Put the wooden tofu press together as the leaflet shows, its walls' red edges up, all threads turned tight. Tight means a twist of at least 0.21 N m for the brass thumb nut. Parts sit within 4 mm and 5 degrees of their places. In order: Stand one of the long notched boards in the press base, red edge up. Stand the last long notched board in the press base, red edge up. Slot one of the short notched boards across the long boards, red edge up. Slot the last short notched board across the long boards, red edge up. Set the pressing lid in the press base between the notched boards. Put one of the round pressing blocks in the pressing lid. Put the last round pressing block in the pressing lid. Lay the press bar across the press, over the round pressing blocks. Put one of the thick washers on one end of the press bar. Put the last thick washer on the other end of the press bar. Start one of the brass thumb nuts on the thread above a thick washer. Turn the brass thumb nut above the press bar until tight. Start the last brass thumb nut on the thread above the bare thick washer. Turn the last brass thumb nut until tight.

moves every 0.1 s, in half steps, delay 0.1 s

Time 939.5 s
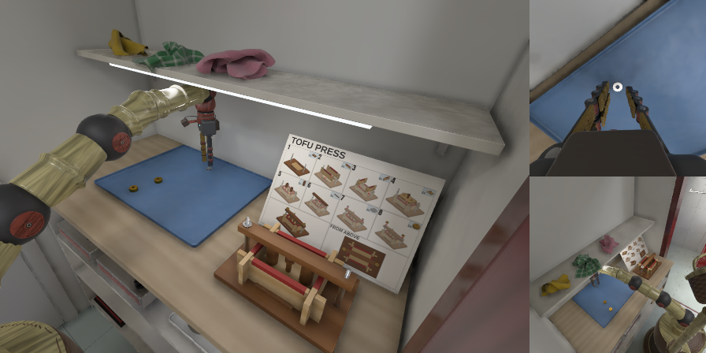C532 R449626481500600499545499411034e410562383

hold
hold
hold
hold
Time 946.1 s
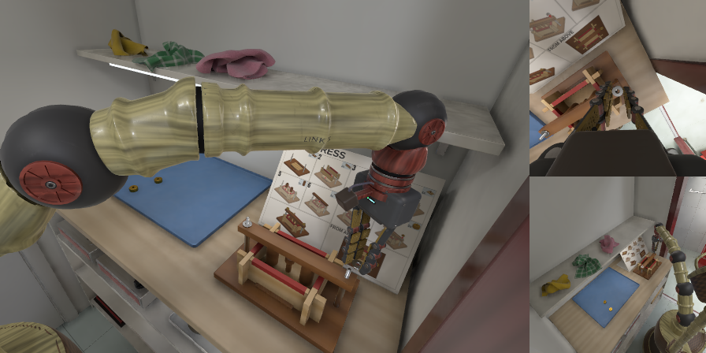C532 R553596333501600499546499411021e451533309

hold
R495496503
R494494504
R494494504
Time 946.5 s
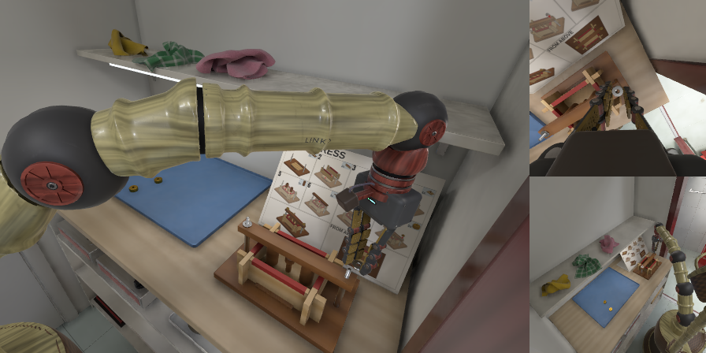C532 R554596333501600499546499411021e451533309

hold
hold
hold
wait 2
R484498497499500502500
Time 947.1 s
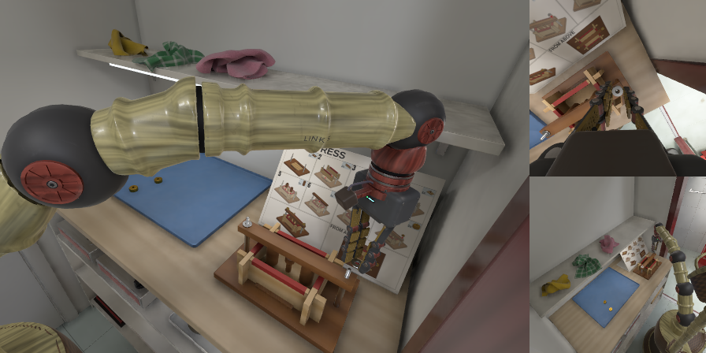C532 R553596334501600499546499411021e450533309

R475500494
R477498494
R487500496501502503500
R494502498
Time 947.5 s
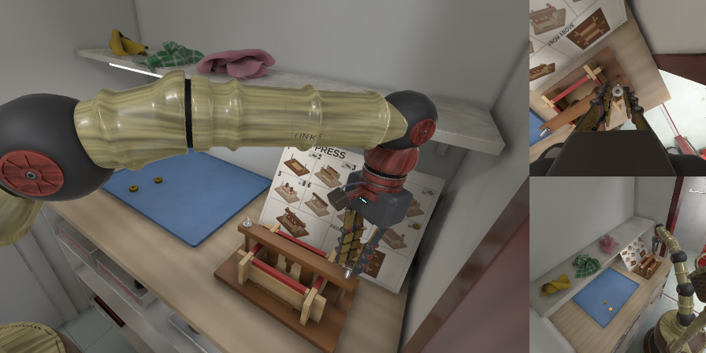C532 R550596333500600499545499411021e448531308

R498506499
R496504501
R496504501
R496504499
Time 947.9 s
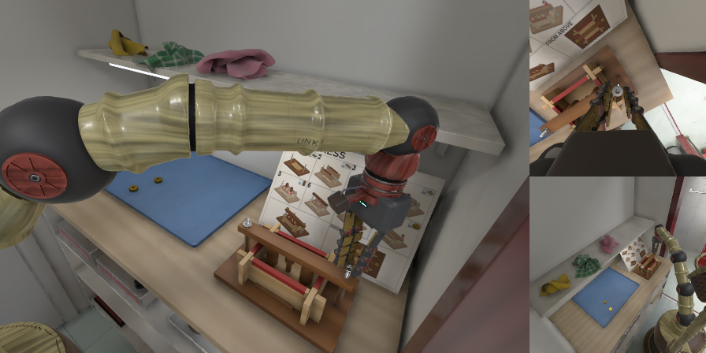C532 R550598333498600499545500411021e448531308

R498506499
R498508499
hold
hold
R498504499
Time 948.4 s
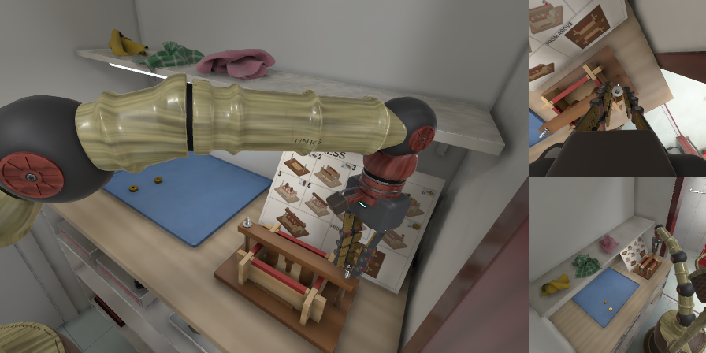C532 R550598333499600500545500411021e448531308

R498500499
R500500500
R499500502
R494498504
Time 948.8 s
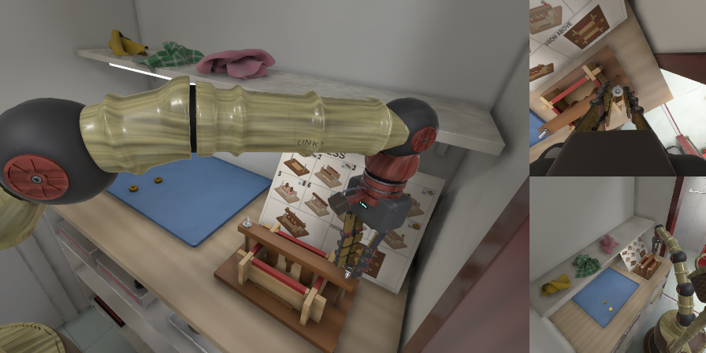C532 R550599333498600499545500411021e449532308

R492494504
R491494501501498498500
R490494499
R492494498
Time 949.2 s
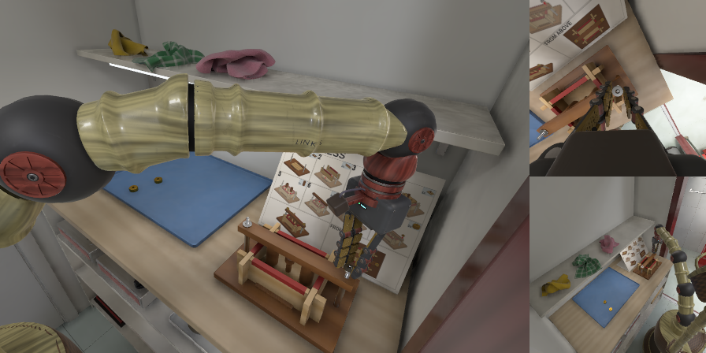C532 R550599333499600499545500411021e448531308

R495494496
R497494497
R499494497
R500496500
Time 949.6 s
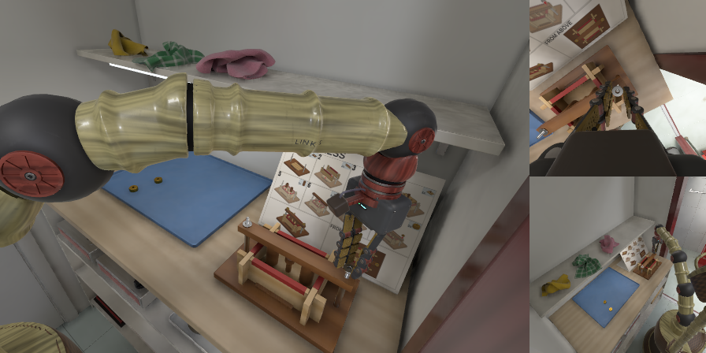C532 R550599332499600499546500411021e447531308

R501496504
R498496506
R494498504
R493500502
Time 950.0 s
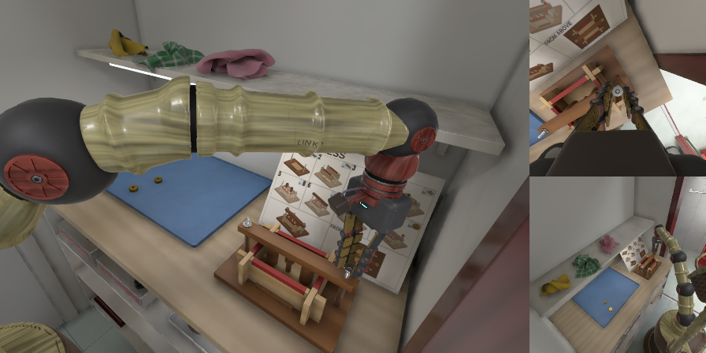C532 R550599333499600499545500411021e448531308

R494502500
R496502499
hold
hold
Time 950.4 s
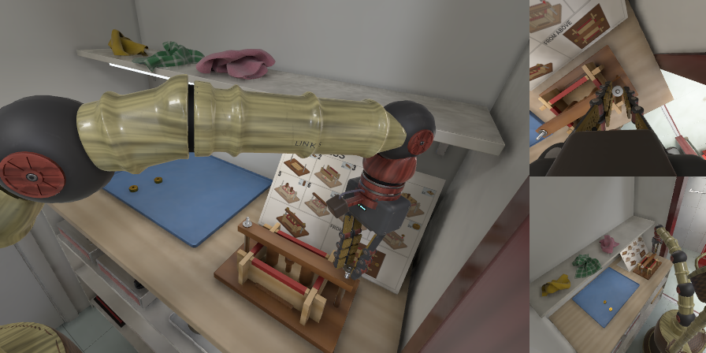C532 R550600333499600499546500411021e448531308

hold
R496502501
R496506501
R496512501
R496512501
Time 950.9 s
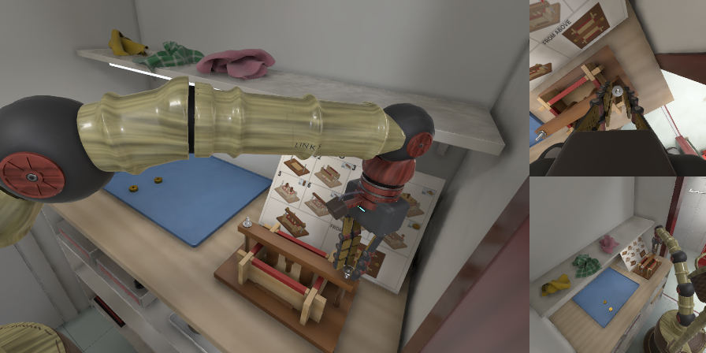C532 R550601333499600499545500411021e448531308

R496512501
R497508501
R497504501
hold
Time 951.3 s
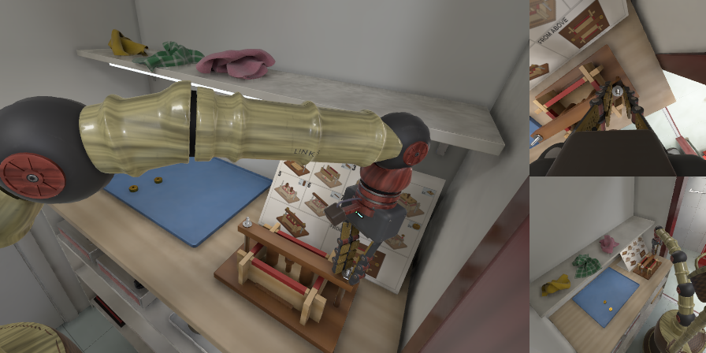C532 R550604333499600499545500411021e448531308

hold
hold
R496496501500500500511
hold
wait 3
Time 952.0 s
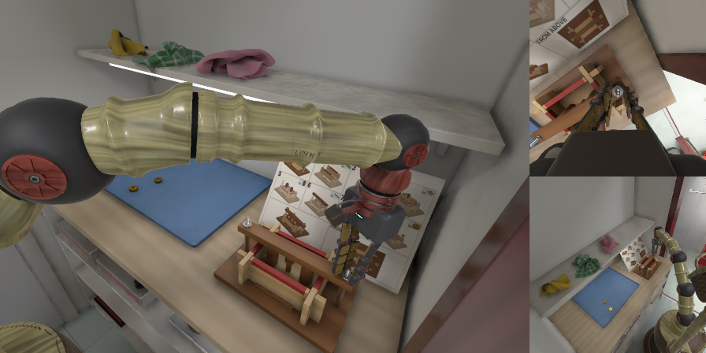C532 R550604333499600499545500411022e448532308

hold
hold
hold
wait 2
R498496499
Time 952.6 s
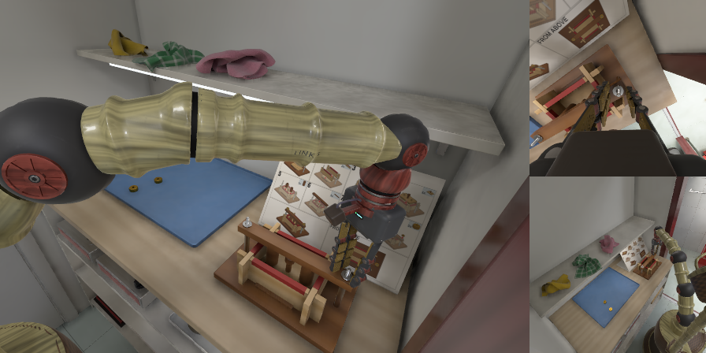C532 R550604333499600499546500411032e448532308

hold
R496492499
R496490499
R496486499
R496486499
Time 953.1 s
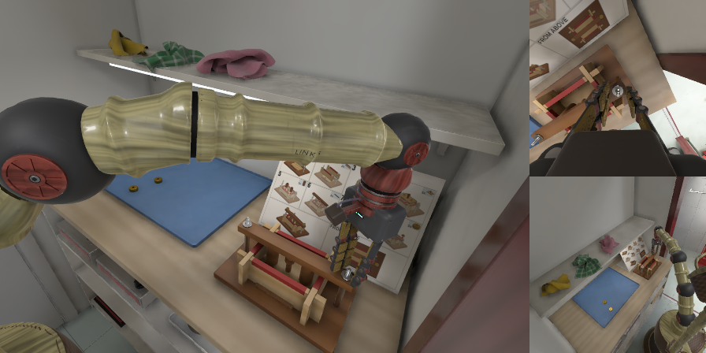C532 R550603333499600499546500411032e448531308

R496488501
hold
hold
hold
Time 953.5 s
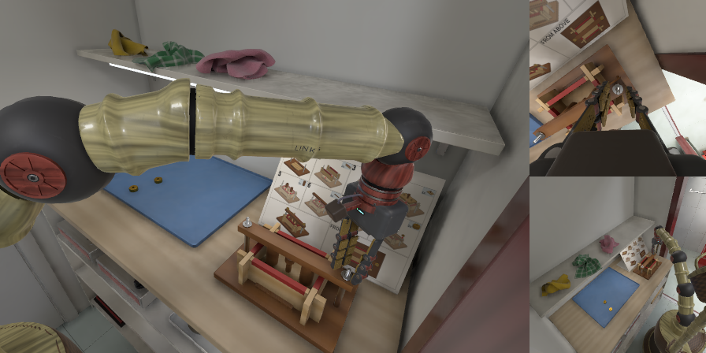C532 R550602333499600499545500411032e448531308

R498490499500500500507
R498482499
R496472499
R494466500501500498500
R484464510
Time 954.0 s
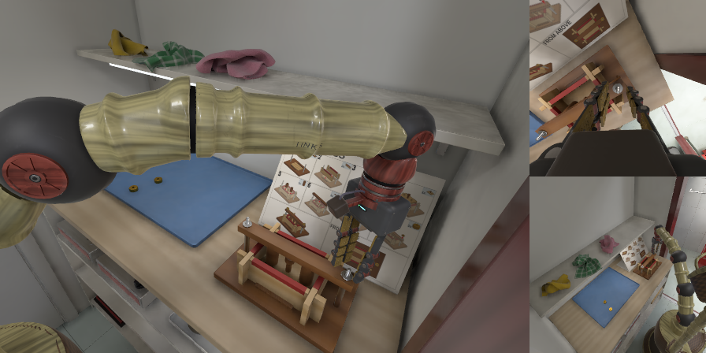C532 R550599333499600499546500411039e448531308

R467468523
R438480547503500499500
R413488568
R396492580
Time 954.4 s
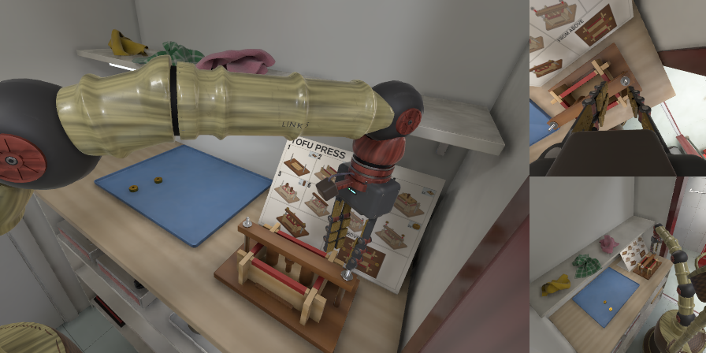C532 R541594340500600500545500411039e437523310

R393494583
R396498582502500501500
R397498582504500499500
R396496582
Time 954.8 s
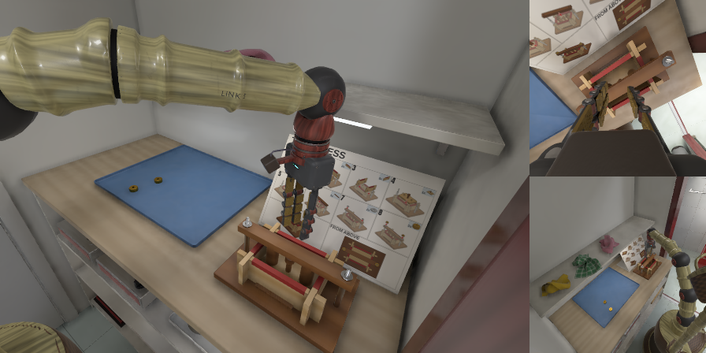C532 R522593355501600500545500411039e425517312

R394496581
R396498582502500501500
R396502582
R397510582504500499500
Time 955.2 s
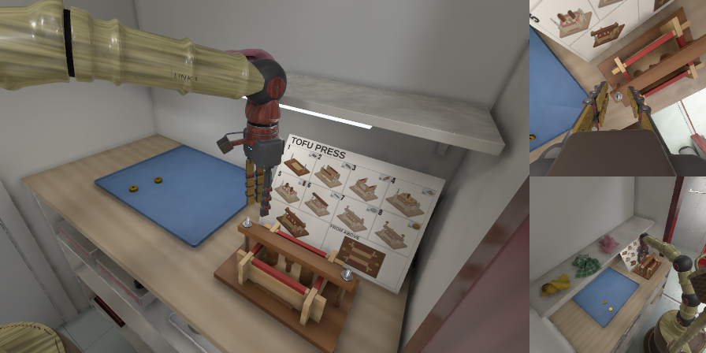C532 R501594373502600502545501411039e411512314

R398520580
R399528578
R401532579504500501500
R401534579
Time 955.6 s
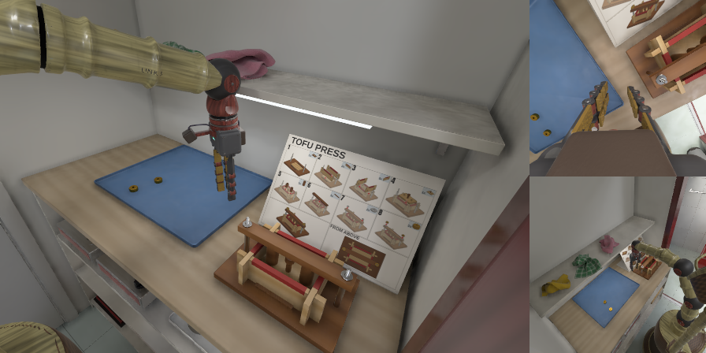C532 R479598390503600503545501411039e402510317

R401532577504500501500
R401534577
R401534577504500501500
R402534580
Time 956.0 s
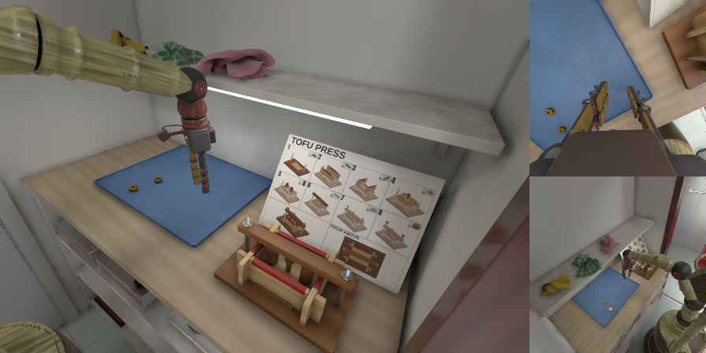C532 R458605407504600504545502411039e396510321

R403532578502500501500
R403534578
R403534578
R402534580
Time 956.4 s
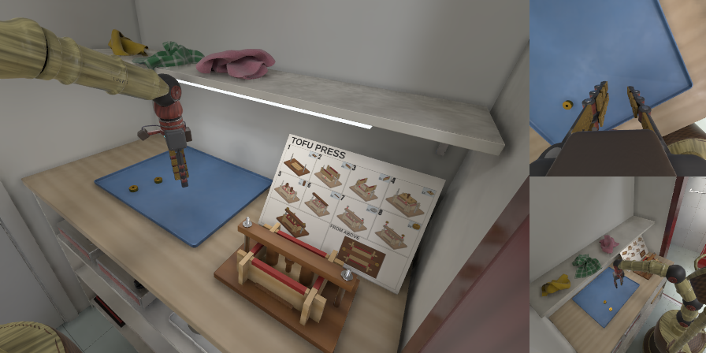C532 R437613424504600504545502411039e392513330

R402532580501500503500
R403532578498500506500
R408532575494500506500
R427526562494500506500
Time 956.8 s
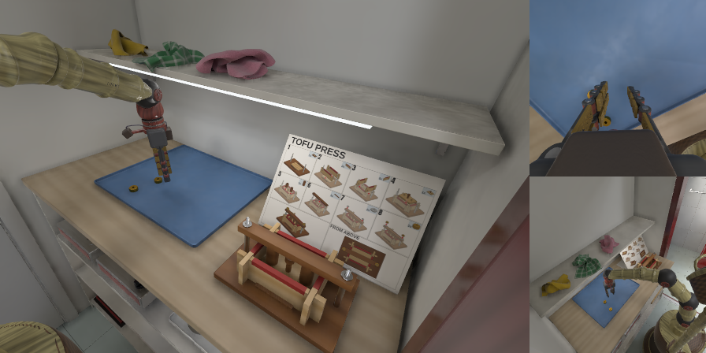C532 R417621441503600503545501411039e388518342

R448518542496500505500
R475506519
R492498504501500503500
R501494498
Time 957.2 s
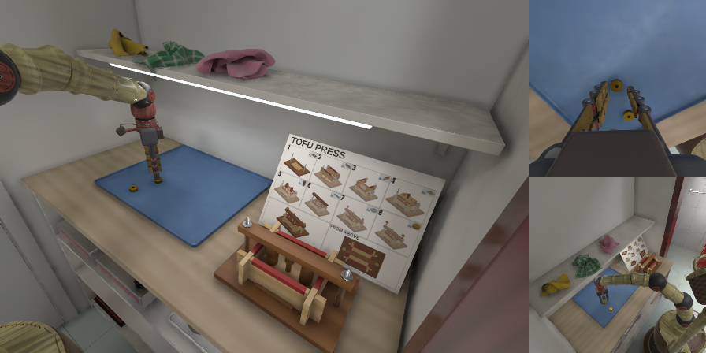C532 R405626451501600499545498411039e385524352

hold
hold
hold
hold
R503496497
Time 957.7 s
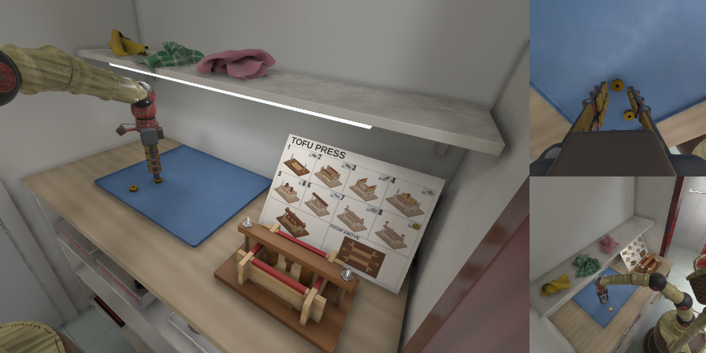C532 R405625451500600499545499411039e386524353

R504496495
hold
R501496496
hold
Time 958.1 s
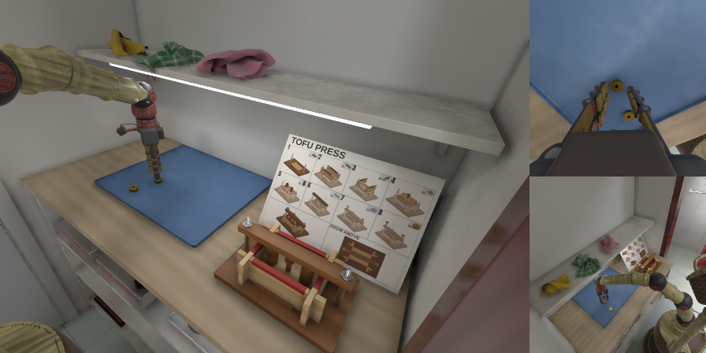C532 R406625451500600499545499411039e386524352

hold
R502508501
R504520501
R502532501
R501532498
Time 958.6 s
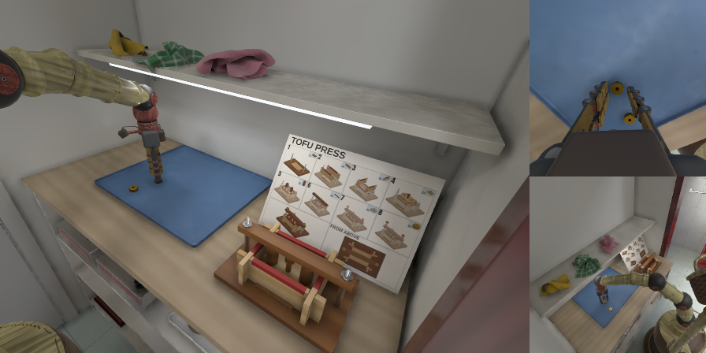C532 R406628452500600499545499411039e386525353

R499520497
hold
R501496496
R501496496
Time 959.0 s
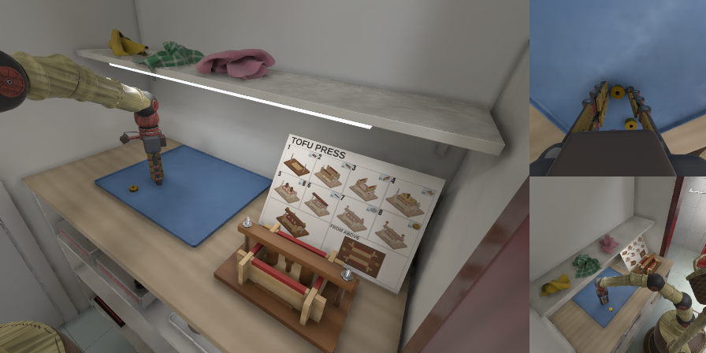C532 R406633452500600499545499411039e386526355

R501496498500500500460
hold
hold
hold
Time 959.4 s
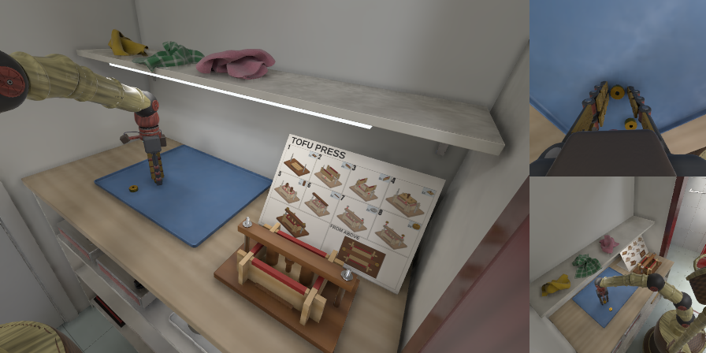C532 R406633452500600499545499411039e386526355

R499496496
hold
hold
hold
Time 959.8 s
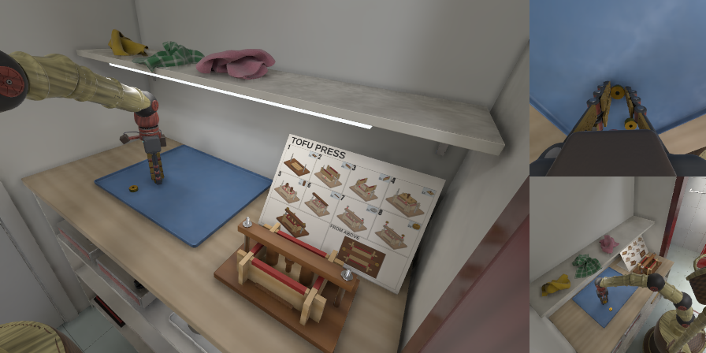C532 R406633451500600499545499411028e386526355

hold
hold
hold
hold
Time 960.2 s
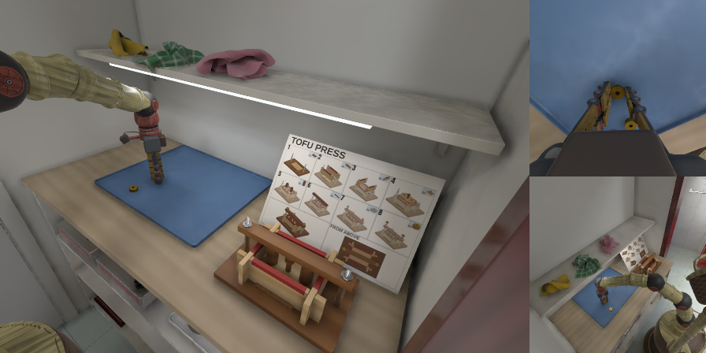C532 R406633451500600499545499411028e386526355

R501490498
R504480495500498500500
R516468482500486500500
R533462464502468501500
R558458439502444501500
